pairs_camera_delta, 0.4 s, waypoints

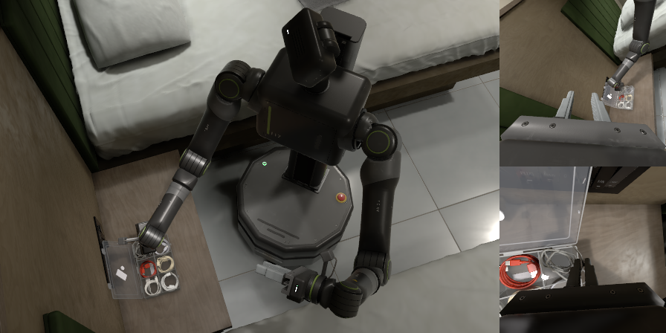R -400 267 1861, -36 17 92, -23 -97 9, 7. L 35 248 1231, -88 -26 40, 41 2 91, 33. Camera 1843, 1 -45 -89

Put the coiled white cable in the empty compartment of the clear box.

R: position x=+0 y=+0 z=+0 grip=-7 | L: position x=+0 y=+0 z=+0
